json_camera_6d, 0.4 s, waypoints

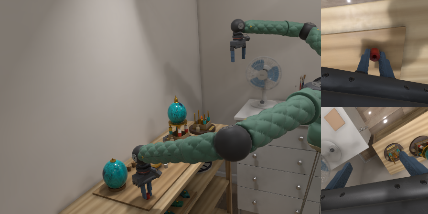R 511 -318 1906, 10 95 30, -74 27 -62, 110. L -63 412 1363, 10 95 29, -75 27 -61, 21. Base. Camera 1644, -9 -95 -30
{"right": {"position": [0.511, -0.318, 1.906], "rotation": [0.665, 0.161, -0.729, -0.740, 0.270, -0.616], "gripper": 0.110}, "left": {"position": [-0.063, 0.412, 1.363], "rotation": [0.654, 0.158, -0.740, -0.750, 0.267, -0.606], "gripper": 0.021}, "base": [0.000, 0.000, 0.000]}

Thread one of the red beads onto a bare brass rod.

{"right": {"position": [0.512, -0.318, 1.905], "rotation": [0.665, 0.161, -0.729, -0.740, 0.269, -0.616], "gripper": 0.110}, "left": {"position": [-0.041, 0.355, 1.385], "rotation": [0.655, 0.166, -0.738, -0.750, 0.266, -0.606], "gripper": 0.015}, "base": [0.000, 0.000, 0.000]}
